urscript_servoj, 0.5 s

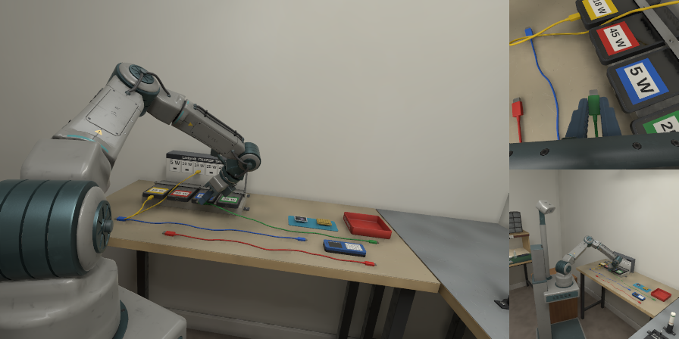R joints -38 61 -60 98 87 91 -144, 590 136 69, -3 65 -76, 100 5 0, 15. Torso joints 480. Base. Camera -110 -335 401, 89 38 -25, 41 -91 9
servoj([-0.6621, 1.0610, -1.0430, 1.7114, 1.5247, 1.5934, -2.5093])
rq_move(221)
set_torso([0.480])
set_base([0.000, 0.000, 0.0000])

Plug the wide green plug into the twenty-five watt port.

servoj([-0.7804, 0.9544, -1.1212, 1.8034, 1.6435, 1.4322, -2.1862])
rq_move(255)
set_base([0.000, 0.000, -0.0001])
